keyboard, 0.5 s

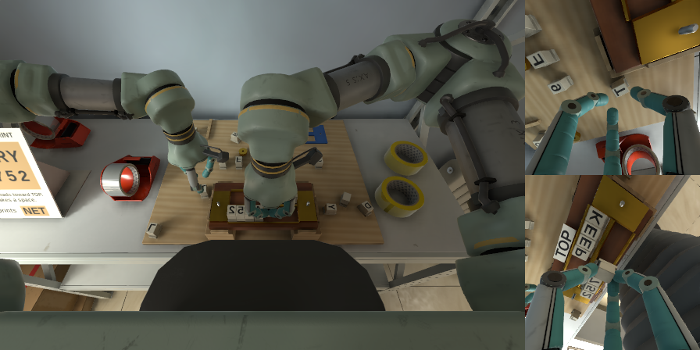R 13 394 196, 0 100 0, 0 0 -100, 18, tips 0 -32 147, 8 5 146, -7 5 146. L -167 460 325, 1 100 0, 17 0 -98, 30, tips 0 38 147, 13 -8 147, -14 -8 147. Base. Head 0 54. Camera 1423, 0 81 58, 100 0 0

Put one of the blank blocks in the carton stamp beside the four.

R> a1 f16 w2 i1 e2 l1 x15 L> f19 x2 thumb 0 1 0 index -1 1 0 middle 1 1 0
